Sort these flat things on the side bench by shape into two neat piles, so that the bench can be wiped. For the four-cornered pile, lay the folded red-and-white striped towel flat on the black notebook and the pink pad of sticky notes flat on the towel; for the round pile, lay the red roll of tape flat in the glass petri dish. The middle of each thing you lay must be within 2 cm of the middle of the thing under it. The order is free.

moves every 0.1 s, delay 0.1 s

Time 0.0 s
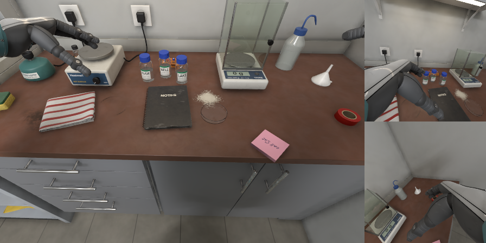C547 R579529323473558577596518520096t515488623i521606624m504606625e620492234 L448546341574565520518510402096t515512623i521394624m504394625e387573270

hold
Lm500502500
Li498500500m500519499
Li496500500m500544485
Li495500500m501556462
Lm502543456
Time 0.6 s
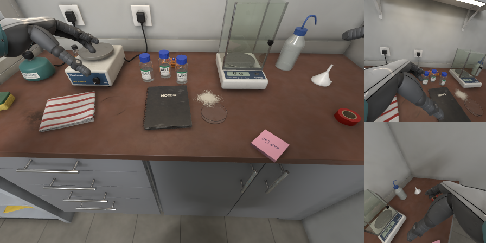C547 R579529323473558577596518520096t515488623i521606624m504606625e620492234 L448546341574564520518510402076t515512623i517395624m505446601e387573270

Li498500500m502519467
Lm501504486
Lm501501493
Li499501500m500500495
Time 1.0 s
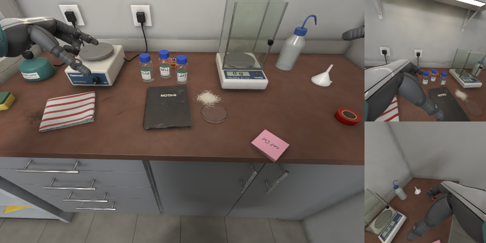C547 R579529323473558577596518520096t515488623i521606624m504606625e620492234 L448546341574564520518510402072t515512623i516395624m506456577e387573270

L494505500500499501500t500494501i499506501
L484513499501498503500t500489501i500511501
L474522498502497505500t500488501i500514499
L467528497502496507500t500489499i500513493
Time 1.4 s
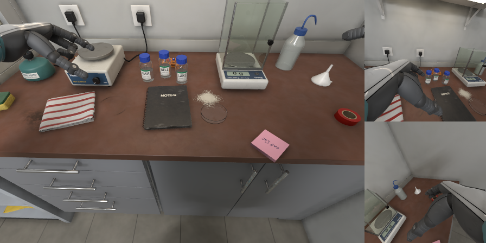C547 R579529323473558577596518520096t515488623i521606624m504606625e620492234 L440552340570568524521513403053t515501624i515409624m506456574e384575264

L464531496503494509500t500489494i500513486
L463532496504494511500t500487486i501512484
L463533497504493512500t500489484i500504492
L464535497503493512500t500495490i501503495
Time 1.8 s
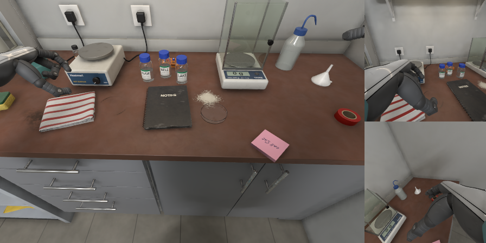C547 R579529323473558577596518520096t515488623i521606624m504606625e620492234 L424567339555576534527521406032t516486610i516422609m506456574e379579248

L466537497503493511500t500496494
L469540497503494510500t500498500i500502499
L476540498502495509500t501492498i501507498m500500497
L484539499502495508500t500499500i500502500m500501500
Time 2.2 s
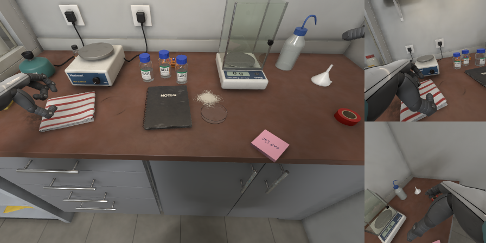C547 R579529323473558577596518520096t515488623i521606624m504606625e620492234 L411583338541582541531529410024t516481608i517426607m506456573e381585235

L492534499t501496498i501505498m500500499
L498529499501499502500t500503499i499496501m500500502
L500519500t500502499
L500509500i499496501
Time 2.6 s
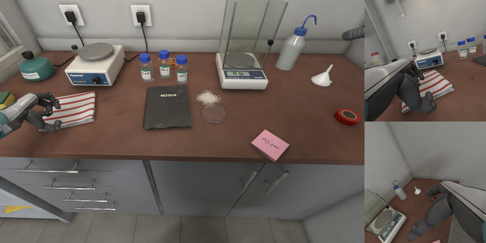C547 R579529323473558577596518520096t515488623i521606624m504606625e620492234 L410593338538582542532531411026t516482607i516425607m506456574e385590230

L500502500
hold
hold
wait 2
L501502501499500500500
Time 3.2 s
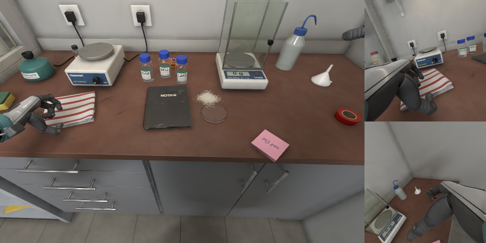C547 R579529323473558577596518520096t515488623i521606624m504606625e620492234 L410594338538582542532531411027t516482606i516423608m506456574e385591230

L501505501
L501506501
L502506500
L502506500499500499500
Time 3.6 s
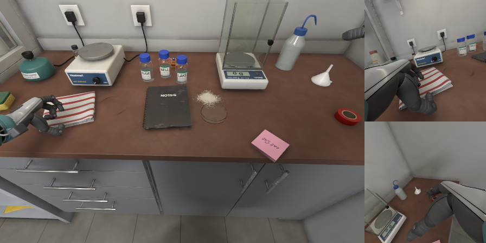C547 R579529323473558577596518520096t515488623i521606624m504606625e620492234 L410596338538583542532530410027t516482606i516423608m506456574e386591230

L502506501
L501505501
L501505501
L500506500
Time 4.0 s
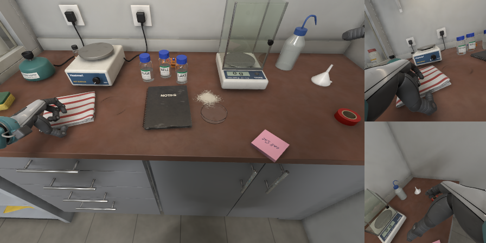C547 R579529323473558577596518520096t515488623i521606624m504606625e620492234 L411599338539583541532529410027t516482606i516423608m506456574e387592230

L500506500
L500506500
L500506500
L500506500
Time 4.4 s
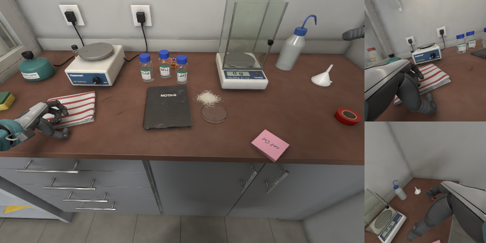C547 R579529323473558577596518520096t515488623i521606624m504606625e620492234 L411601338539583541532529410027t516482606i516423608m506456574e388593229

L500506500
L500500500
hold
Lt499501500
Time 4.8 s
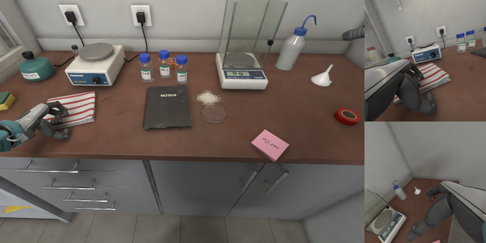C547 R579529323473558577596518520096t515488623i521606624m504606625e620492234 L411601338539583541532529410027t516482606i516423608m506456574e387593229

hold
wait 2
L498500507
L495500514
L494498518t499500500
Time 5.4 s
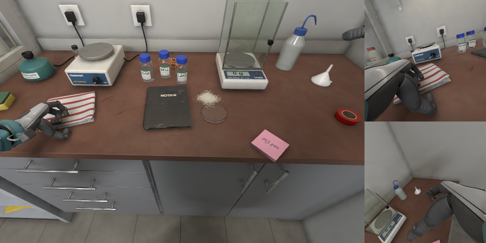C547 R579529323473558577596518520096t515488623i521606624m504606625e620492234 L410601341539583541532529410028t516483607i516423608m506456574e387592232

L494496518501500501500
L495491515
L496486512502500501500
L496484511503500501500
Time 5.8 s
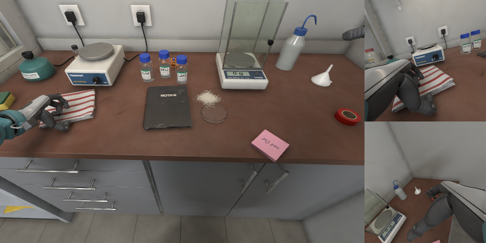C547 R579529323473558577596518520096t515488623i521606624m504606625e620492234 L408597348538583542532531410028t515483607i516423608m506456574e386591238

L496484511503500501500
L496485512504500501500t501500500
L496486513504500501500t501498500i500503500
L495488514505500501500t501495500i501505500
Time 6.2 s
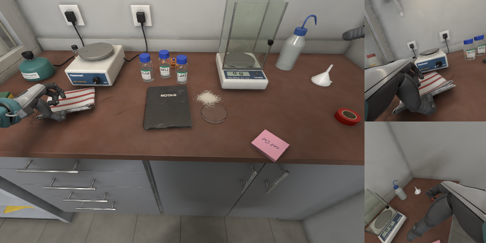C547 R579529323473558577596518520096t515488623i521606624m504606625e620492234 L406591353537581546531536412028t516483607i516424608m506456574e385589243

L495491515505500502500t499500500
L496499512505500502500t500501500i501505500
L497508509505500502500i500505500
L498514507505500501500i500505500
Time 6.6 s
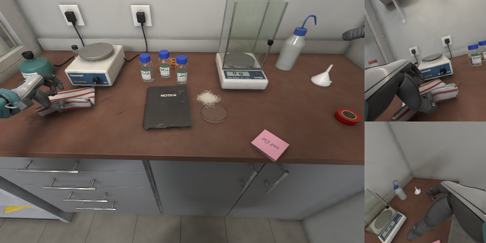C547 R579529323473558577596518520096t515488623i521606624m504606625e620492234 L404589358535579551530542414024t516482606i517429608m506456574e386589245

L499513505505500501500i501505500
L499509503i501505500
L500504500i501505500
Lt499500500i500505500
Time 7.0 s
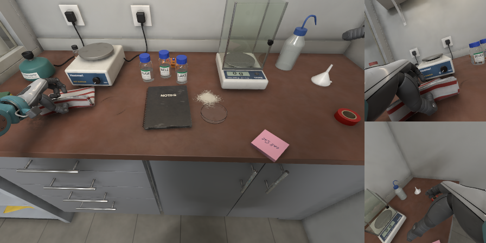C547 R579529323473558577596518520096t515488623i521606624m504606625e620492234 L403593360534576555529547417022t517483607i518435608m506456574e388591245

L500504499i500505500
Li500505500
L501502499i500505500
L501501499i501505500
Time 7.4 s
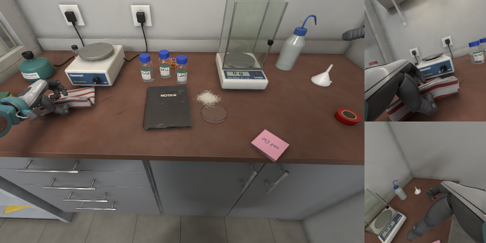C547 R579529323473558577596518520096t515488623i521606624m504606625e620492234 L404593359533577555529547417020t517483607i518441608m506456574e388591244

Li501505500
L500500499i501505500
Lt500498500i500501499
Lt500493499i500504497m500500498
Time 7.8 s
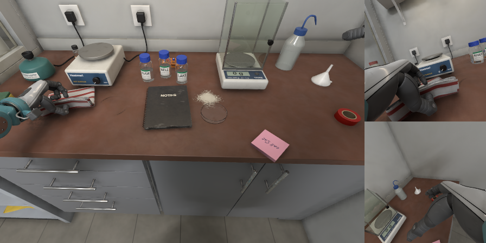C547 R579529323473558577596518520096t515488623i521606624m504606625e620492234 L404594359534577555529547417017t516483607i519447608m506456574e388592243

Lt501488497i502508493m500500497
L500498501t501483495i503512492
L500490502i502509494m500500497
L500479504i502508495
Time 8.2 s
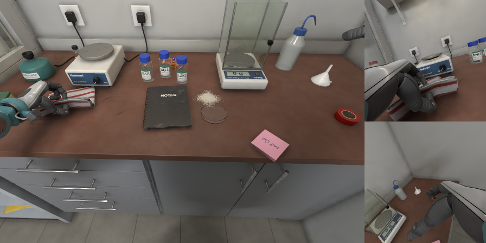C547 R579529323473558577596518520096t515488623i521606624m504606625e620492234 L404593358534577554529546416010t517478609i520450605m506455573e387591244

L500468502t499490493i502510494m500500497
L500457499t498493493i502510494m500500497
L502451500t498497494i502508495
L507451502500501500500m500500497
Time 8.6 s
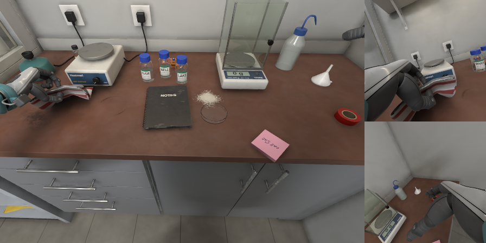C547 R579529323473558577596518520096t515488623i521606624m504606625e620492234 L404575359534577555529547417009t518475609i519448606m506453571e384585249

L520457505500502500500m500500497
L533466508501504500500t498493495i501508496m500500497
L543481512501505500500t499491495i502509496m500500497
L547493514501506500500t499490494i502510495m500500497
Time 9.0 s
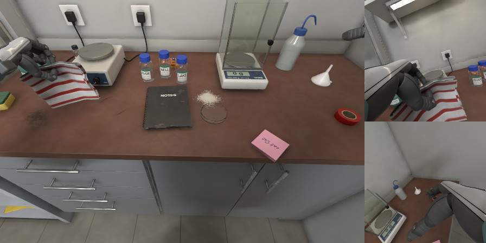C547 R579529323473558577596518520096t515488623i521606624m504606625e620492234 L414562362536576554526547416010t517476609i521449605m506453569e386580261

L550499514501506500500
L551501514501506500500i503511493
L551502514501507500500i503512492
L550502514501507500500
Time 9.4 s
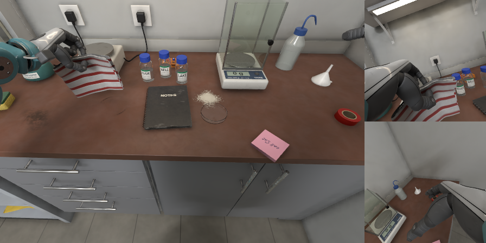C547 R579529323474558577596518520096t515488623i521606624m504606625e620492234 L438561369541576551517548414010t518475610i519448606m506452567e396582272

L550501513501507500500
L550501513501507500500
L550501514501507500500
L550502514501506500500
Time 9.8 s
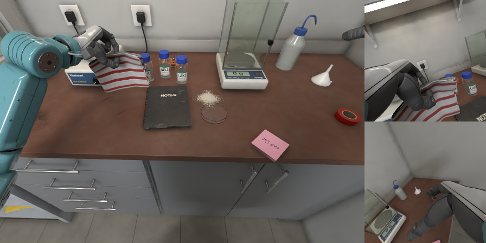C547 R579529323474558577596518520096t515488623i521606624m504606625e620492234 L460562375545576547508549413010t518475610i519448606m506452567e408583282

L550502513501506500500
L548501512501505500500
L542501511500504500500
L535501510500503500500
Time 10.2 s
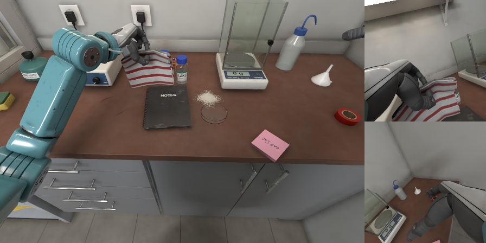C547 R579529323473558577596518520096t515488623i521606624m504606625e620492234 L480563380549575544501550413010t518475610i519448606m506452567e422581290

L528501508501503500500
L521500505t498491493
L511500503
hold
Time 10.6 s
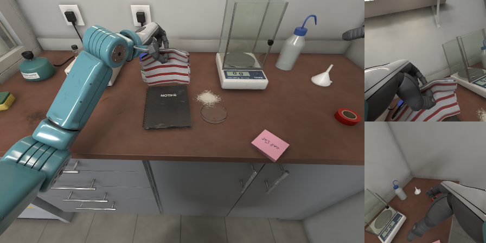C547 R579529323473558577596518520096t515488623i521606624m504606625e620492234 L489563383550575543499550414010t518475610i519448606m506452567e428580292

L500500500
hold
L500501497
L499506487t497492492i503512491m500501499
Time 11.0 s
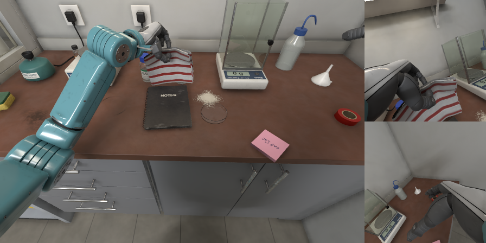C547 R579529323473558577596518520096t515488623i521606624m504606625e620492233 L489563383550575543499550414010t518475610i519448607m506452566e428580292

L499511476501500500500
L499514468502500500500
L499515465502500499500
L499518465502500499500
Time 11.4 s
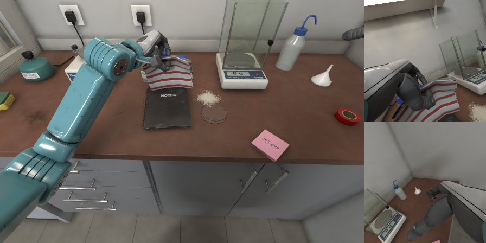C547 R579529323473558577596518520096t515488623i521606624m504606625e620492234 L489568373550574545499552415010t518475609i519448606m506452566e425589284

L499521467503501500500e487522474
L499524470503501500500e487521472
L499527473503500500500e490521469
L500530477504500500500
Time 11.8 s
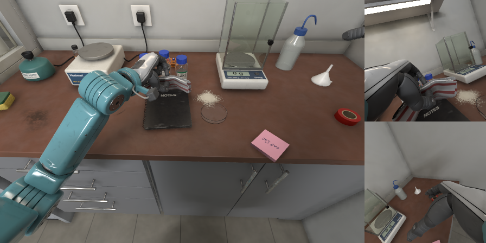C547 R579529323473558577596518520096t515488623i521606624m504606625e620492233 L489578358550571548499556417010t518475609i519448606m506452566e420599272

L500531482504500500500
L500527489504500500500
L500521494503500500500t498493497i502510494
L500513497t499498498i501504498
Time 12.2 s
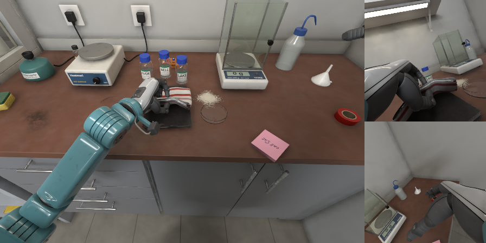C547 R579529323473558577596518520096t515488623i521606624m504606625e620492234 L489589352550569553499561421010t518475610i519448606m506452566e419605261

L500506498t500501500i500499500m500500501
Lt500502499m500499500
L500501499t500502499i499498500
L499501498t500502499i500497500
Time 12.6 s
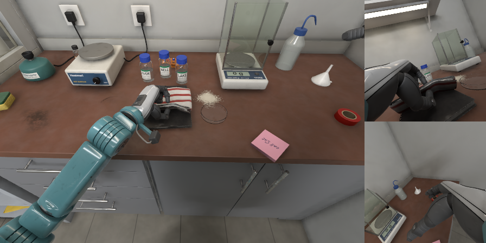C547 R579529323473558577596518520096t515488623i521606624m504606625e620492234 L489591352550568553499561421013t518477610i519446607m506451566e419606259

L499501497t499505499i499492500m500501501
L500502495t499508499i498483501m500503504
L500502492t498508500i497483501m500504506
L500501487m500503505
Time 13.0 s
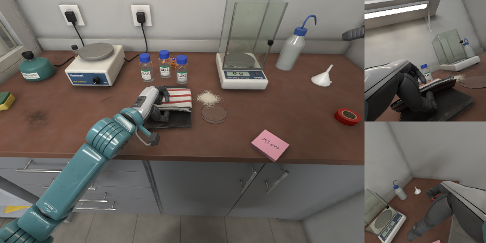C547 R579529323473558577596518520096t515488623i521606624m504606625e620492234 L489592350550569553499561421024t517483608i518435607m506453568e419607257

L499500483i499494500m500502504
L499499481t500500499m500501503
L499498483t500498498
L500498490t500496498
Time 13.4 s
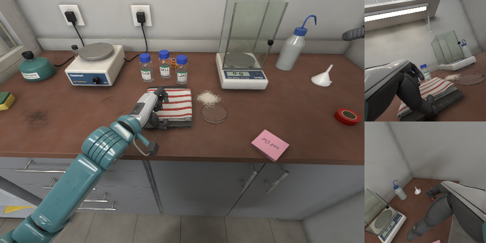C547 R579529323473558577596518520096t515488623i521606624m504606625e620492234 L489591342550568553499561421030t516486608i516426608m506456574e418608252

L500499496t500496498
Lt501496499
hold
L500498500t500502501i500496500
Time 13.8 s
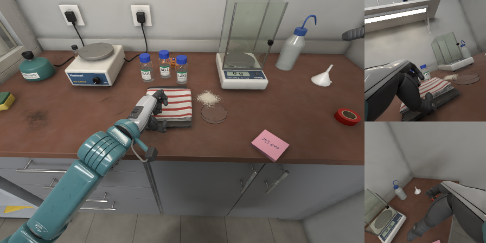C547 R579529323473558577596518520096t515488623i521606624m504606625e620492234 L489591341550569553499561421025t516481606i516425608m506456574e418608251

L501487500t499508508i499491508
L505475499500501500500t499512514i499486516
L519471496496505500500t499515516i499485516
L533474493492510501500t501518510i500484509e514486540
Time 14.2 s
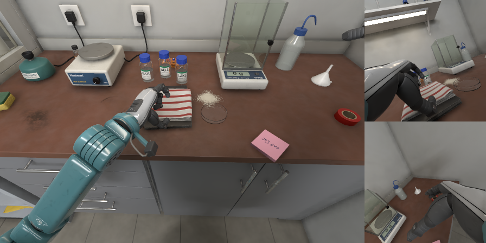C547 R579529323473558577596518520096t515488623i521606624m504606625e620492234 L492583340552570550497560420045t516493620i515410623m506456574e420607258

L540482491489513501500t502514504i500491503e517484540
L540490491488514501500t501508501i500494500
L539496491488514500500t499503500
L538499492488514500500t498501500
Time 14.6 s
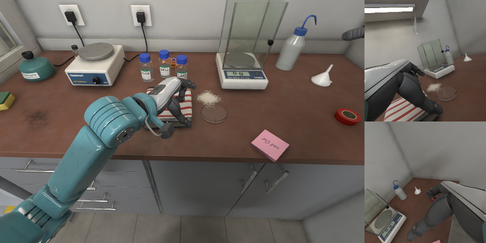C547 R579529323473558577596518520096t515488623i521606624m504606625e620492234 L511578335559577523478544413064t516507624i515400625m506456574e428600273

L536500493488514500500e511481526
L535500493488515500500e502474530
L534501493488514500500e501470530
L534502493488514500500e505471527
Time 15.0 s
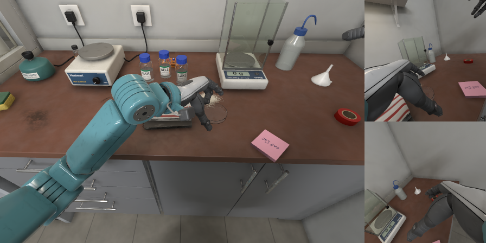C547 R579529323474558577596518520096t515488623i521606624m504606625e620492234 L525578332561579500462530413064t515507624i515399625m506456574e432590285

L534501494489514500500e515476521
L535501494488514500500e524482515
L537502493488514500500
L539504492488514500500
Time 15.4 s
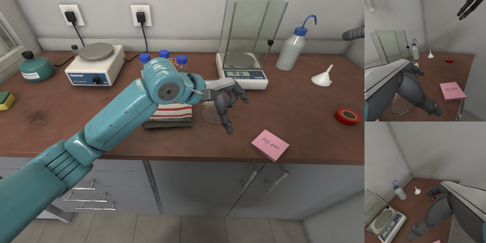C547 R579529323473558577596518520096t515488623i521606624m504606625e620492234 L542579328557576470442513420064t515507624i515399625m506456574e441582293

L542507491489514500500e535482509
L543511490489513500500e532476510
L537518492491510501500e527477507
L529524494493507501500e522484503
